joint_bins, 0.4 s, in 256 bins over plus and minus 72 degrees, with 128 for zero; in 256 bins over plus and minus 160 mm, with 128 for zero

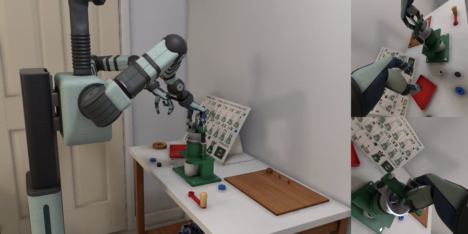R joints 128 1 60 102 61 7 10, 513 16 228, 3 0 -100, 100 0 3, 24, tips 12 20 104, 20 57 105, 6 57 106, -9 37 46. L joints 131 71 61 121 54 -8 -76, 456 247 243, 1 -1 -100, -76 64 -1, 41, tips 13 -13 105, 20 -66 105, 5 -66 105, -8 -34 55. Torso joints 710. Base. Camera -131 -1227 609, 39 89 -24, 92 -40 0

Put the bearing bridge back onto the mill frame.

135 131 131 127 129 119 124 122 128 122 128 128 135 128 128 136 128 128 127 131 111 137 114 137 108 147 112 128 128 128 128 128 128 128 128 128 128 128 128 128 128 128 128 128
